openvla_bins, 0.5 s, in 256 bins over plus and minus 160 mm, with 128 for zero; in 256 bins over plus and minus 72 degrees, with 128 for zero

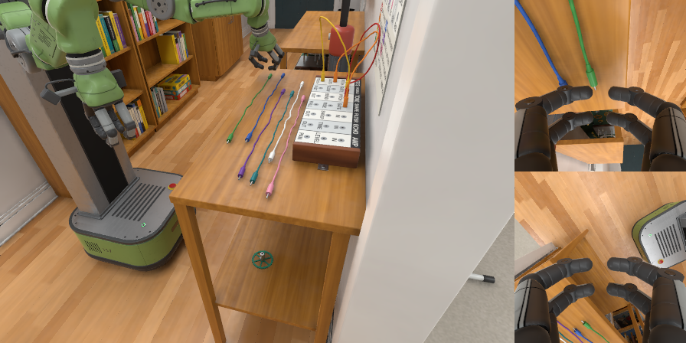R -299 -69 632, 4 79 62, -69 -42 59, 16, tips 19 -16 130, 18 16 131, -18 15 131, -18 -16 131. L 43 -404 1138, 21 49 85, -90 -25 37, 17, tips 18 16 130, 18 -17 130, -18 -16 131, -18 16 130. Base. Camera 1183, -4 -79 -61

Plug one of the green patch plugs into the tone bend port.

130 121 138 120 122 128 33 128 128 128 128 128 128 128 128 128 128 128 128 86 109 105 121 176 182 35 128 128 128 128 128 128 128 128 128 128 128 128 128 128 128
